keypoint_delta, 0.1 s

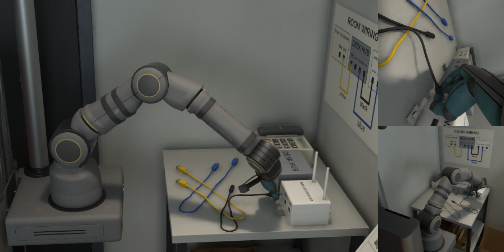R 243 737 1265, 44 90 6, -12 0 99, 2, tips 15 28 90, 15 48 92, 6 37 54. Base. Camera 767, 1 39 92, 100 -2 0

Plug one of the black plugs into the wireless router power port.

R504499500500500504501500495t502519489i505482487m500501499
